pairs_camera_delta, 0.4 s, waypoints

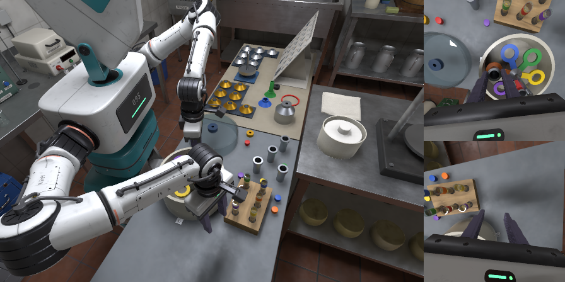R 10 225 677, 10 71 70, -66 57 -48, 54. L -49 38 827, 3 68 73, -6 74 -68, 36. Base. Camera 1654, -4 -68 -73

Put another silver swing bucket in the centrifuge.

R: position x=+0 y=+1 z=+0 | L: position x=+1 y=+15 z=+16 rotation rx=-0.2 ry=+0.0 rz=-0.1 grip=-4 | base forward=+0 left=+0 turn_left=+0.0
